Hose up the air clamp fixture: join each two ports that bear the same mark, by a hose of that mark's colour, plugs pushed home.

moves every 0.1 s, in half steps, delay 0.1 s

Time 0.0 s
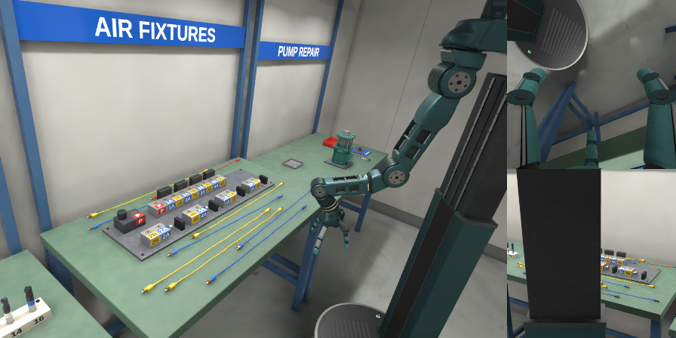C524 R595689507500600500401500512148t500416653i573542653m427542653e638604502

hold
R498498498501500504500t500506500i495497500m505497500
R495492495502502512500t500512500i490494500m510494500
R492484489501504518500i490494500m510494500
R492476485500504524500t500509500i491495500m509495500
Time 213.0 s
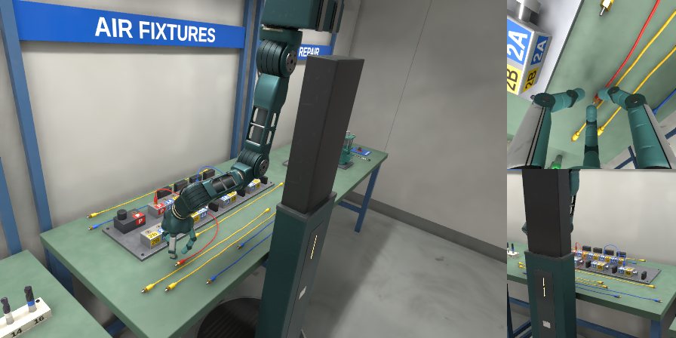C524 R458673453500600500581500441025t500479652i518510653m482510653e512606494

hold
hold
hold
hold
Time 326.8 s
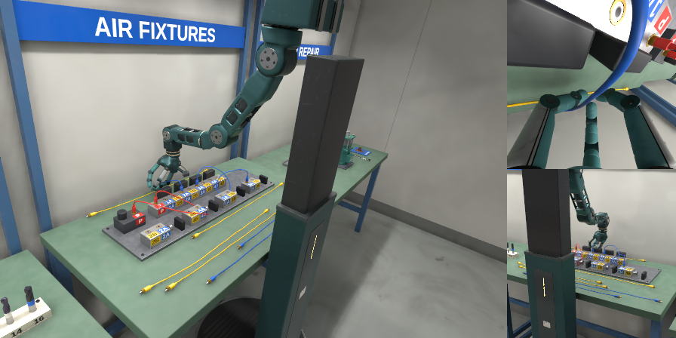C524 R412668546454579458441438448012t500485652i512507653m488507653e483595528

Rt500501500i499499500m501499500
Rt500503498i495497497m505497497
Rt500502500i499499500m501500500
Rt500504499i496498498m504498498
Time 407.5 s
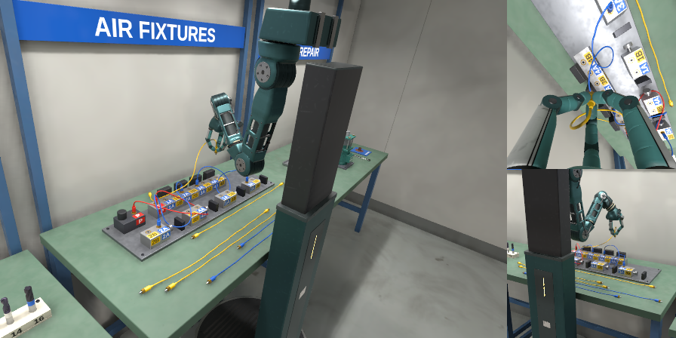C524 R472629574492599508490507401006t500490650i509505650m489506651e510616516

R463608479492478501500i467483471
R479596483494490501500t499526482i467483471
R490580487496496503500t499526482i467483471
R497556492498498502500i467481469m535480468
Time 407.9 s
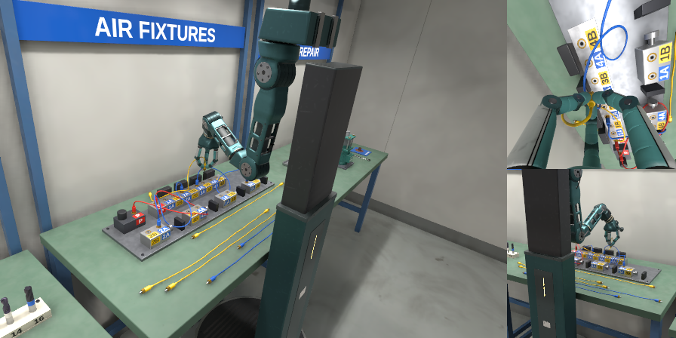C524 R463650570491600502509502400006t500490650i509505650m489506651e515617510

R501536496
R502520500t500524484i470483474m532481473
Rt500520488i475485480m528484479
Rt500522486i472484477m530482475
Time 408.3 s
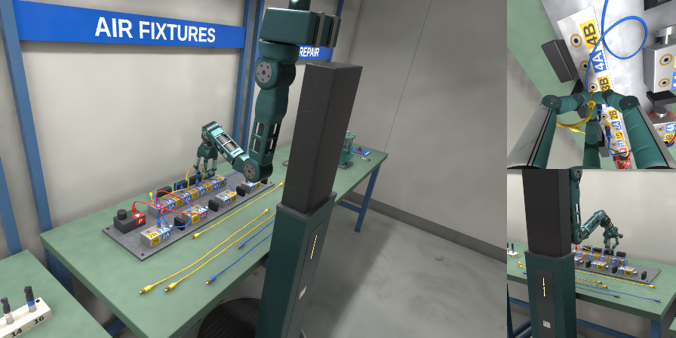C524 R463658569490600501510502400006t500490650i509505650m489506651e517617508

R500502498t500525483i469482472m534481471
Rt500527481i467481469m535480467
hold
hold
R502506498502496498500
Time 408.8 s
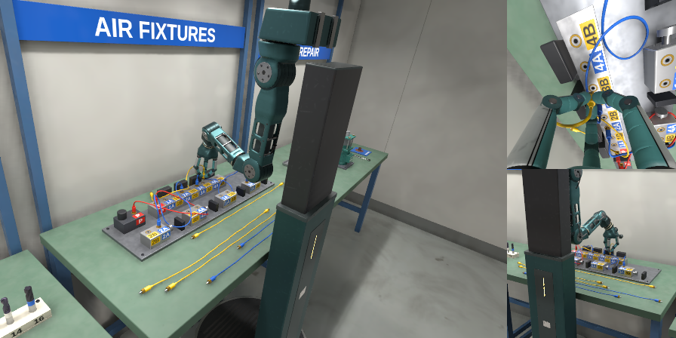C524 R463659569490599501510502400006t500490650i509505650m489506651e518617508

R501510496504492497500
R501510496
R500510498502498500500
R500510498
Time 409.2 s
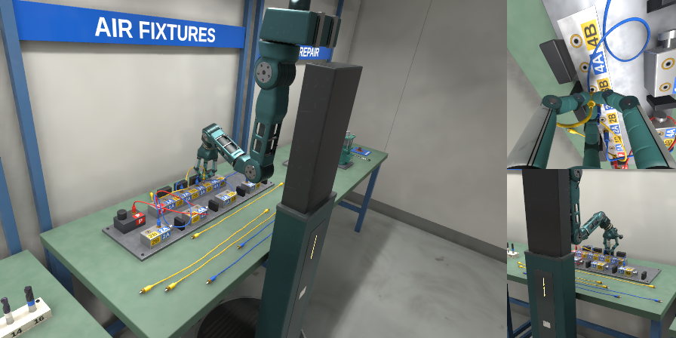C524 R463660569491600502513503401006t500490650i509505650m489506651e518617507

R500510498
R500510498
R498510498
R498510498
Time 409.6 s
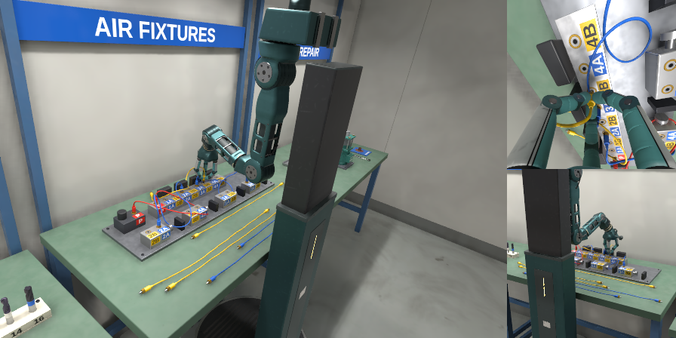C524 R463661569491600502513503401005t500490650i509505650m489506651e519617507

hold
R500510498
hold
hold
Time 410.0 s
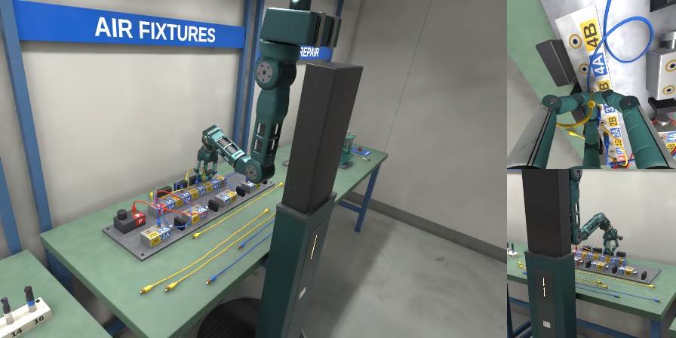C524 R463662569490600502513504401005t500490650i509505650m489506651e519617507

hold
R498504498
R498500498
R496498499
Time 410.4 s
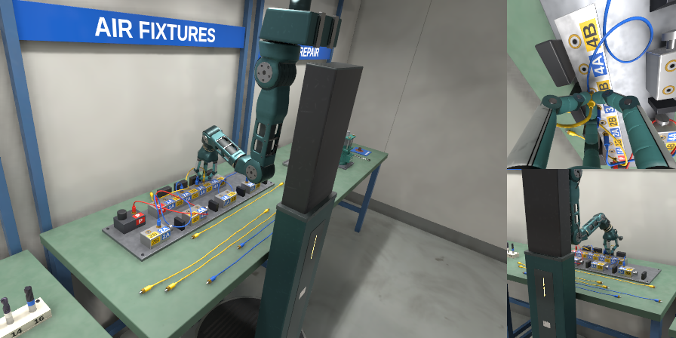C524 R463662569490600502513503401005t500490650i509505650m489506651e519617507

R498496498502500500500
R498498498505500503500
R500500498509500505500
R500502498513500508500
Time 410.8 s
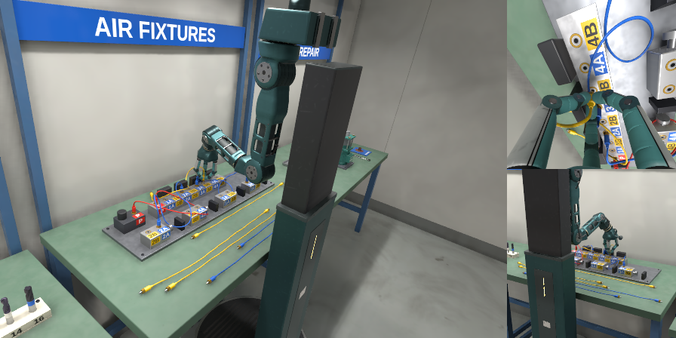C524 R463661569489599504513505401005t500490650i509505650m489506651e519617506

R500502498518500512500
R500502498518500512500
R500502498516500510500
R500502498511500506500
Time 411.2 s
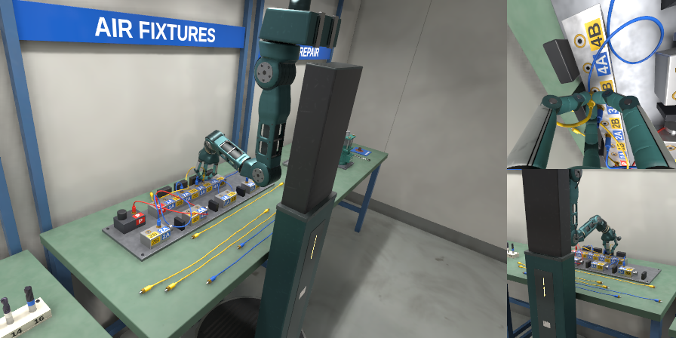C524 R463661569482597515512517402005t500490650i509505650m489506651e525617502

hold
R498502500493500495500
R496500501484500488500
R496498503480500485500
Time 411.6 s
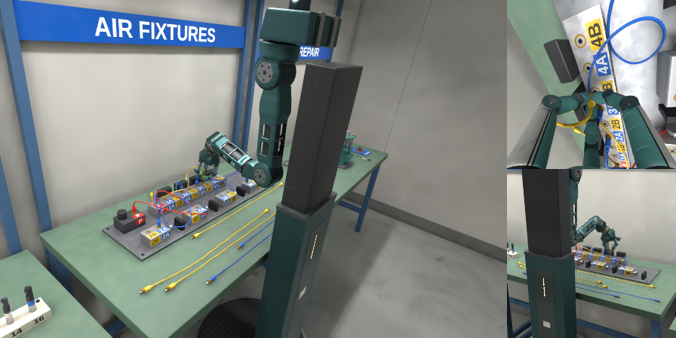C524 R463661569482597514512516402005t500490650i509505650m489506651e526617501

R498496500480500485500
R498498500486500490500
Rt500522485i472484476m530482475
Rt500520488i474485480m528484479
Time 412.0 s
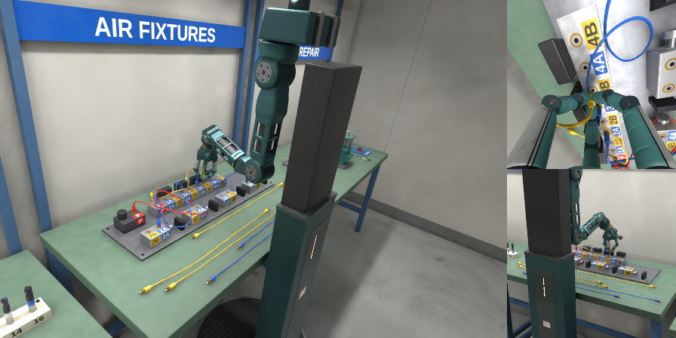C524 R462661569491600502513504401005t500490650i509505650m489506651e519617507

Rt500523485i471483476m531482474
Rt500526482i468482471m534480469
Rt500525483i469482473m533481471
Rt500520488i475485480m528484479
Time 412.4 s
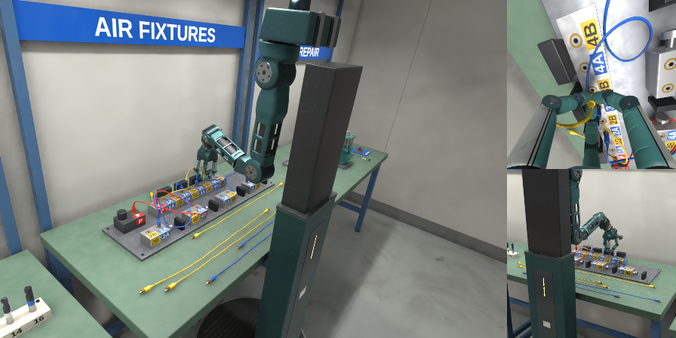C524 R463661569491600503513504401006t500490650i509505650m489506651e519617507

Rt500519489i476486482m526485480
hold
R502502498
R502504498
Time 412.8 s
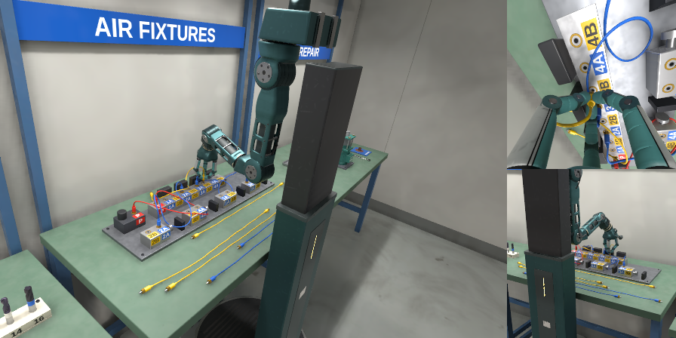C524 R463661569491600503513504401006t500489651i509505650m489507651e519617507

R502508498t500521487i474485479m528484478
R500510498t500524484i471483475m532482474
R500510498t500526481i468481471m534480469
R500512498t500528480i467481469m536479467
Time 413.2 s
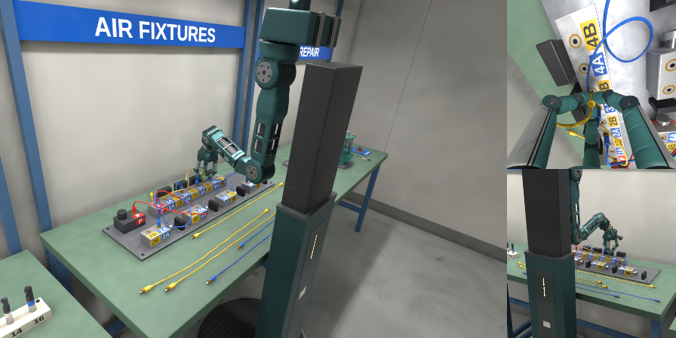C524 R463662569490599503513504401006t500489650i509505650m489506651e519617506

hold
Rt500527481
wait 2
R498504498
R498498498
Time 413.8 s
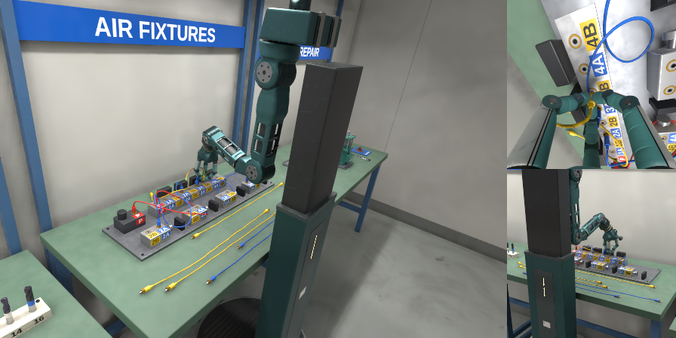C524 R463662569490599503513504401005t500490650i509505650m489506651e519617506

R498496500
R500494498
R504492497
R511494494t500525483i469482473m534481471
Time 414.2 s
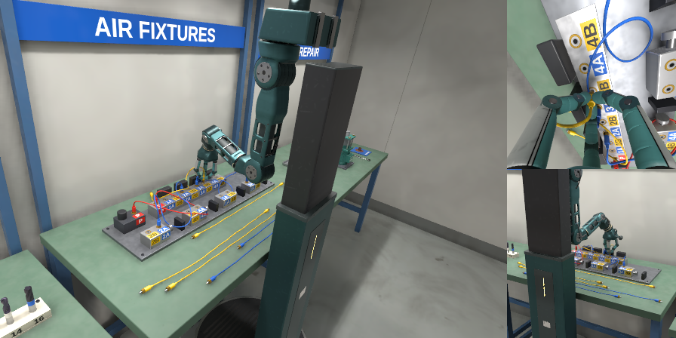C524 R463661569491600503513504401005t500490650i509505650m489506651e519617507

R521496493t500520488i475485481m528484479
R527496490t500519489i476486482m527485480
R529498490t500522486i473484478m530483476
R527500490t500519488i476486481m527484479
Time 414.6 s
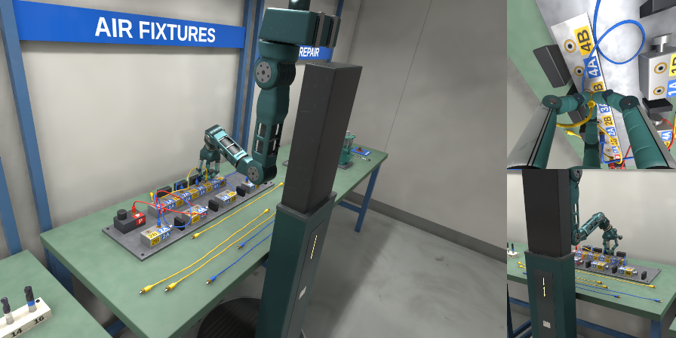C524 R466660567491600503513504401006t500489650i509505650m489507651e521617504

R521500493m527484480
R514500496
hold
hold
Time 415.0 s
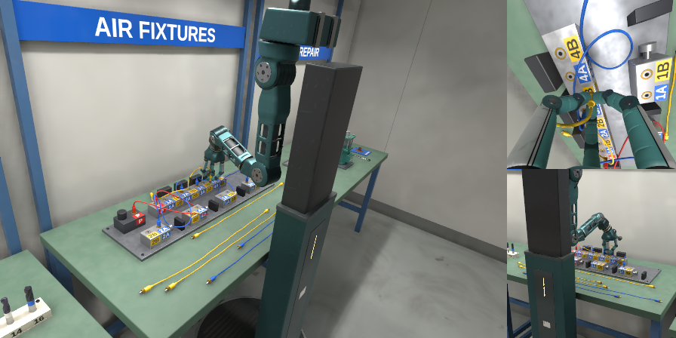C524 R471660566491600503513504401006t500489650i509505650m489507651e525617501

hold
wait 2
R501494506
R504488512
R504484526
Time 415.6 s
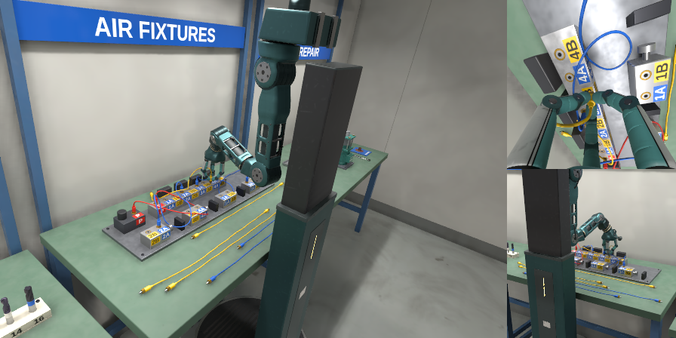C524 R471660566491600503513504401006t500489650i509505650m489507651e524617501

R503486536502500502500
R500492544505500505500
R498498543505500507500
R497506535505500505500
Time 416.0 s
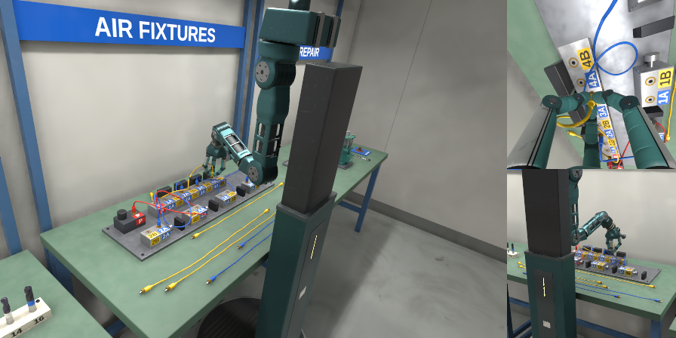C524 R472657573489599504513506401006t500489650i509505650m489507651e521617504

R496512525505500505500
R496516513
R499518504
R500514498
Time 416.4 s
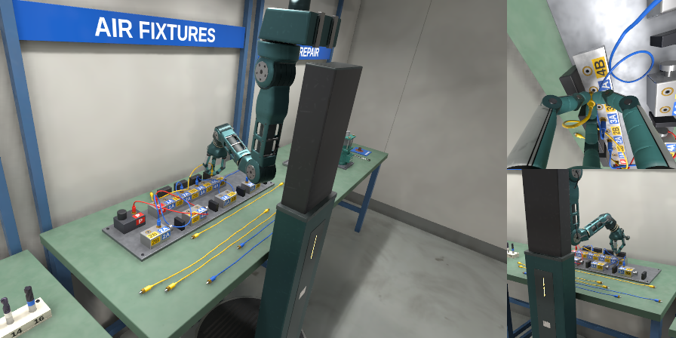C524 R471659579485599507512509401006t500489650i509505650m489507651e520617506

R501510496
R501504490500500498500
R501502482497500496500
R500500474495500495500
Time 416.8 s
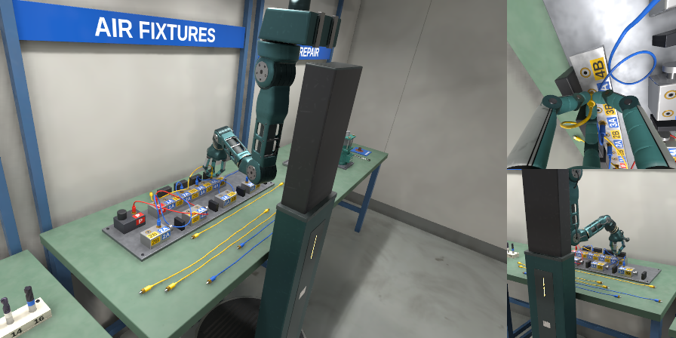C524 R471661578486599507512509401006t500489650i509505650m489507651e521617505

R498500470495500493500
R495500466495500495500
R494500462495500497500
R492502463
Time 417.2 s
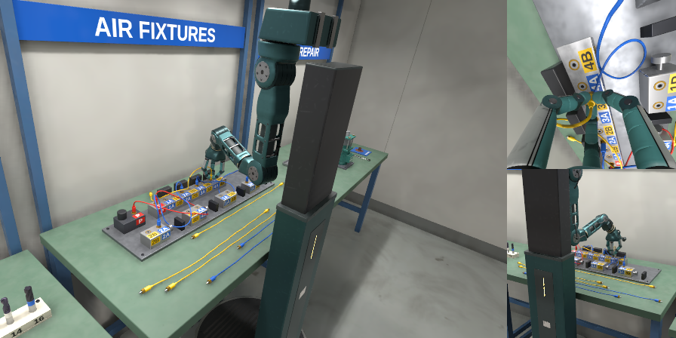C524 R470661572490599504513505401006t500489650i509505650m489507651e522617504

R489502463
R485502466t500521487i474485479m529483477
R482502472t500523484i471483475m532482473
R479502479t500519488i476486481m527484479
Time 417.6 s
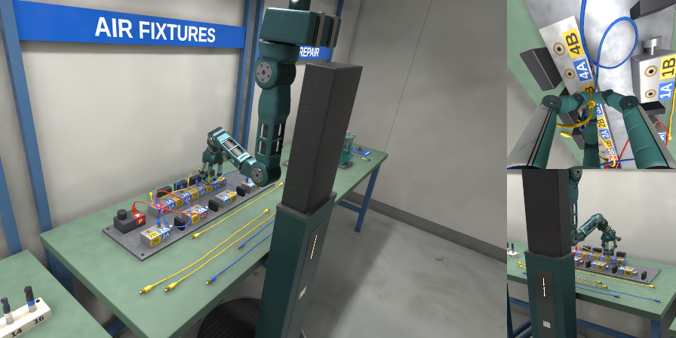C524 R469661564490599503513504401006t500489650i509505650m489507651e525617502

R480500485t500522486i472484478m530483476
R486500490t500520488i474485480m529483478
R492502497i475486480m528484478
R497500508t500519488i476486481m527484479
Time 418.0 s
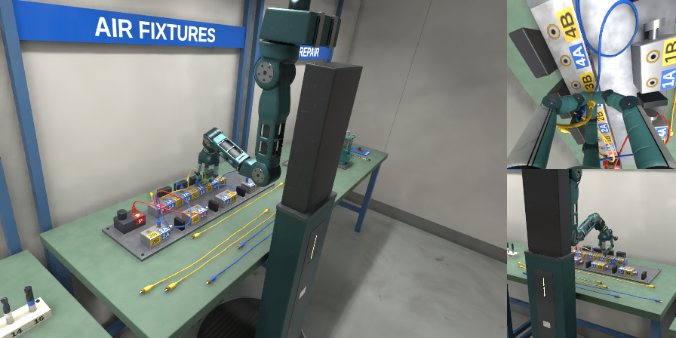C524 R465661561491600503513504401006t500490650i509505650m489507651e524617502

R499496518t500520487i474485479m529483477
R496492529t500520488i475486481m528484479
R493490533t500519488m527484479
R492490527
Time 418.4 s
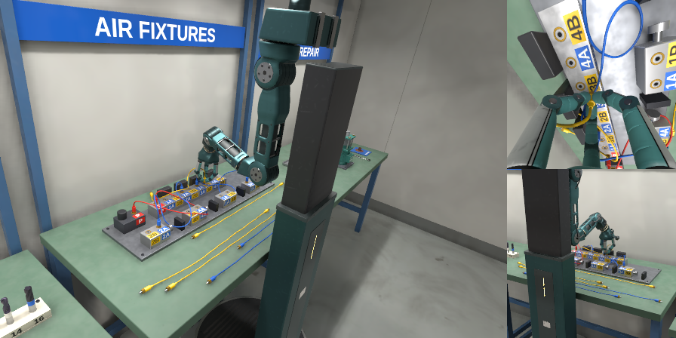C524 R464660564490600503513504401006t500489650i509505650m489507651e522617504

R495492521
R498494512t500522486i472484478m530483476
Ri473485479
Rt500519488i476486481m527484479
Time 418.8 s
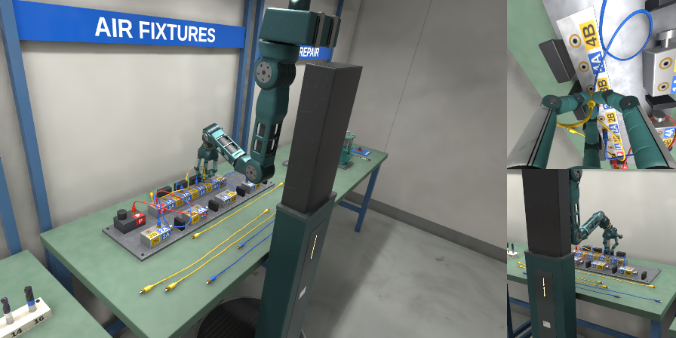C524 R463659568490600502513504401006t500489650i509505650m489507651e519617507

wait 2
R498504500
R498508500
R498510502500500498500
R500510500
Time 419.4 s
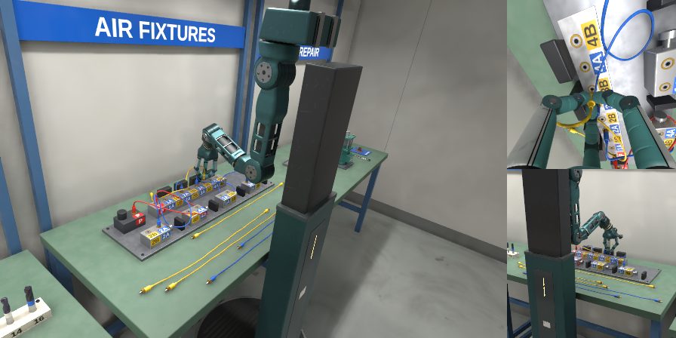C524 R463659569490599503513504401006t500489650i509505650m489507651e519617507

R500510500
R500510500t500521487i474485479m529483477
R500510500t500523484i471483475m532482473
R500510498t500526482i468482471m535480469
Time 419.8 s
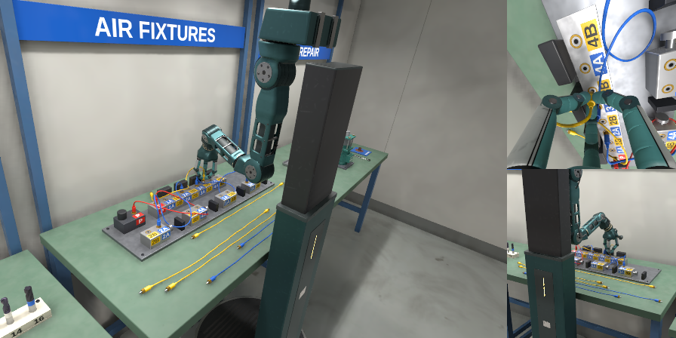C524 R463661569491600502513504401006t500489650i509505650m489507651e519617507

R502510498t500527481i467481469m536479467
R502512498
hold
hold
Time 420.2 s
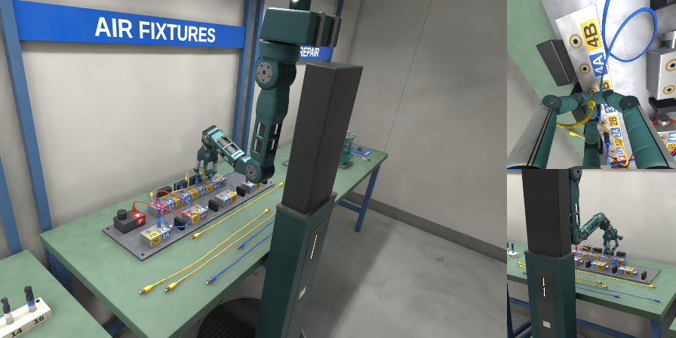C524 R463662569490600503513504401006t500490650i509505650m489507651e519617507

hold
R500508498
R500506498
R500508498
